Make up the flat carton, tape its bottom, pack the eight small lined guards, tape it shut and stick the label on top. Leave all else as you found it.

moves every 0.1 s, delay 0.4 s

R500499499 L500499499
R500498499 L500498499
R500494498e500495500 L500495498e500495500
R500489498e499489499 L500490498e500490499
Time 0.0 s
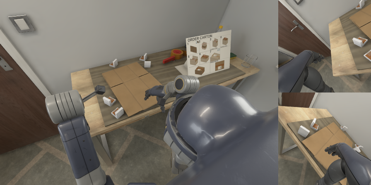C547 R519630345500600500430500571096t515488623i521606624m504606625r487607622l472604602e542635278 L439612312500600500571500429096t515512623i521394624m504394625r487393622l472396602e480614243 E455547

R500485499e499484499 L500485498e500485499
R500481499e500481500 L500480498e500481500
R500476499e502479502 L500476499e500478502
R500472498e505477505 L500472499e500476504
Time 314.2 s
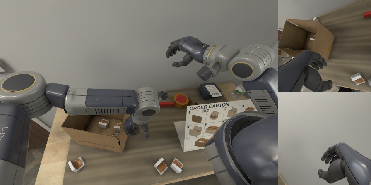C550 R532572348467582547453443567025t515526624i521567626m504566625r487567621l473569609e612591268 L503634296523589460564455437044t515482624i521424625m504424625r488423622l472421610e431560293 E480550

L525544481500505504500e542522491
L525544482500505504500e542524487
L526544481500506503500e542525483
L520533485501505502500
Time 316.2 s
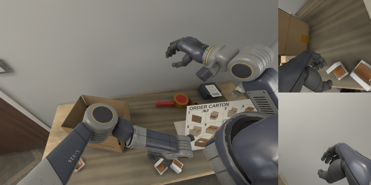C550 R531572347467582547453443567025t515526624i521567626m504566625r487567621l473569609e612591268 L526675279503590457557463427044t515482624i521424625m504424625r488423622l472421610e470585286 E480550

L499515499
hold
hold
Lt500496500i500503500m500504500r500504500l500503500
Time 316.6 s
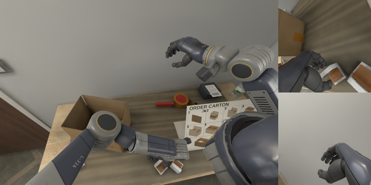C550 R531572347467582547453443567025t515526624i521567626m504566625r487567621l473569609e612591268 L526686280503590456557462427044t515482624i521424625m504424625r488423622l472421610e471591283 E480550

Lt500488500i500511500m500512500r500512500l500511500
Li500511500m500512500r500512500
L500499498500501500500t500490500i500511500m500512500r500513500l500511500
Lt500491500i500510500m500505500r500506500l500508500
Lt500493500i500504500m500505500r500506500l500506500
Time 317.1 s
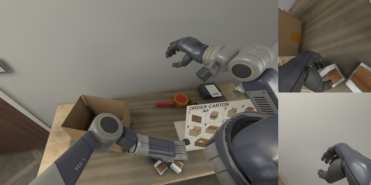C550 R531572347467582547453443567025t515526624i521567626m504566625r487567621l473569609e612591268 L526689280503590456557463427042t515482624i521424625m504424625r488424622l472422610e472592282 E480550

L499500499t500502500i501500500m500501500r500505500l501506500
Lt501498499i500502499m500502499
Lt501493497i500504498m500502498
Lt501489497i499505499m500503499
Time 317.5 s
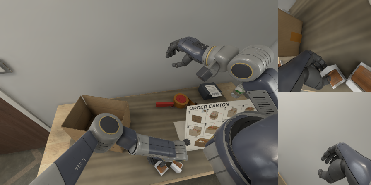C550 R531572347467582547453443567025t515526624i521567626m504566625r487567621l473569609e611591268 L526689280503590456557463427016t515469624i521438625m504438626r488439622l472436610e473592282 E480550

Lt500491497
Li500506498m500504499r500503499l500501500
Lt500492498i500507498l500502500
Lt500492498
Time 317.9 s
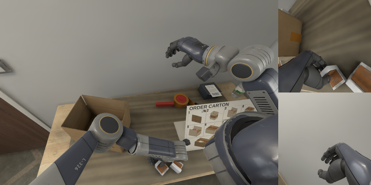C550 R531572347467582547453443567025t515526624i521567626m504566625r487567621l473569609e611591268 L526689280503590456556462426014t516468624i521439625m504440625r488443622l473441610e472592282 E480550

hold
Lt500491497r500502499
hold
hold
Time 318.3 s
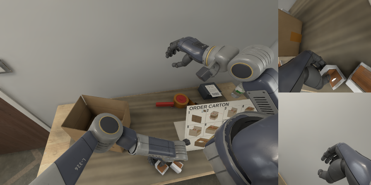C550 R531572347467582547453443567025t515526624i521567626m504566625r487567621l473569609e611591268 L526689280503590456556463426011t516467623i521439625m504441625r488444622l473443610e472592282 E480550

hold
hold
L499478499
L497455500
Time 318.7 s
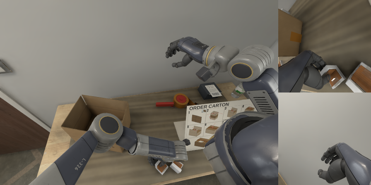C550 R531572347467582547453443567025t515526624i521567626m504566625r487567621l473569609e612591268 L526689280503590456556462426010t516466623i521440625m504442625r487445622l473444610e472592282 E480550

L493447503500501500500e484470518
L488450505500503500500t499493498i500506498m501503499e481468517
L483451508500505500500e478470515
L480452509500506501500e474471513
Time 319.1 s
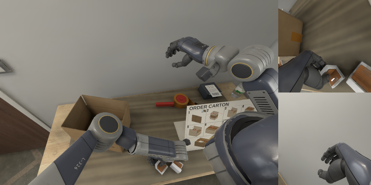C550 R531572347467582547453443567025t515526624i521567626m504566625r487567621l473569609e611591268 L526685279503590456556462426010t516466623i521440625m504442625r487445621l473444610e471590283 E480550

L479452509500506501500e475473510
L479453509499506500500e473472508
L479453510499506500500e474470506
L478453509500506501500e474471504
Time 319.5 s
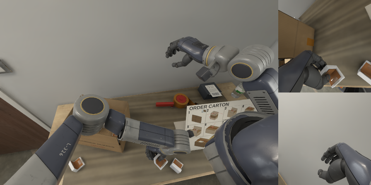C550 R531572347467582547453443567025t515526624i521567626m504566625r487567621l473569609e611591268 L521663282502590457553463424010t515466623i521440625m504442625r487445621l473444610e463577290 E480550

L478454509500506501500e475473501
L478456510500506500500e473474499
L475461512500506500500e471476497
L470468514499507500500e467481495
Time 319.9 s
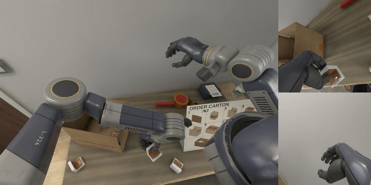C550 R531572347467582547453443567025t515526624i521567626m504566625r487567621l473569609e612591268 L512642287497590457546462420009t515466623i521441625m504442625r487445621l473444610e451564294 E480550

L466476516499509500500e465483492
L463483518500511501500
L459491520500513501500
L456496521500513500500
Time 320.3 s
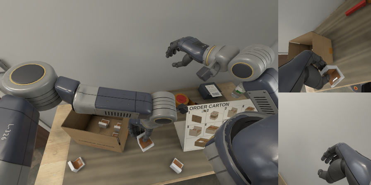C550 R532572347467582547453443567025t515526624i521567626m504566625r487567621l473569609e612591268 L502623292493590458539463416009t515466623i521441625m504442625r487445621l473444610e438553294 E480550

L455500521500513500500
L455502522500513500500e460498480
L455506522500513500500e464499479
L454509522501513500500e467503478
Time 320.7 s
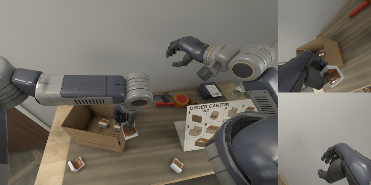C550 R532572347467582547453443567025t515526624i521567626m504566625r487567621l473569609e612590268 L486615301486590459525463411009t515466623i521441625m504442625r487445621l473444610e422547289 E480550

L455512522501513500500e469508478
L455514521500512500500e473509479
L455515521500512500500e477510480
L458515519501512501500e482510483
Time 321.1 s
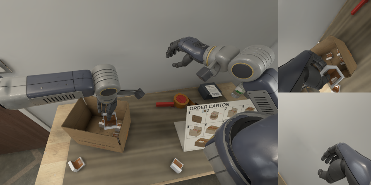C550 R532572347467582547453443567025t515526624i521567626m504566625r487567621l473569609e612591268 L468616310479590461509462408009t515466623i521441625m504442625r487445621l473444610e405547281 E480550

L474509511501508501500
L492502503
hold
hold
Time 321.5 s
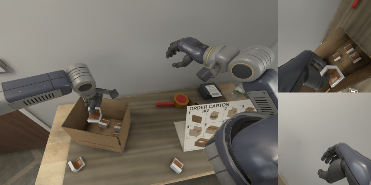C550 R532572347467582547453443567025t515526624i521567626m504566625r487567621l473569609e612591267 L446623321472590466489462408009t515466623i521441625m504442625r487445621l473444610e393551271 E480550

hold
L493520498
L486540497
L483548496e493524495
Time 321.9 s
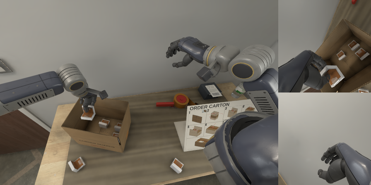C550 R532572347467582547453443567025t515526624i521567626m504566625r487567621l473569609e612591267 L439625325469590469483462409009t515466623i521441625m504442625r487445621l473444610e390552269 E480550

L483547496e496522495
L484546496e496523494
L484546496e498527494
L484547496e499527494
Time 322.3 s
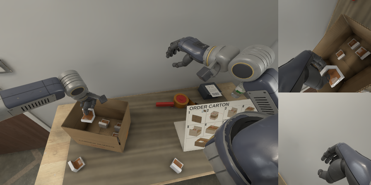C550 R532572347467582547453443567025t515526624i521567626m504566625r487567621l473569609e612591268 L437631325469590469483462409009t515466623i521441625m504442625r487445621l473444610e389557268 E480550

L485546497e501526495
L488541498e503523497
L492536498e505520499
L496531498e506518500
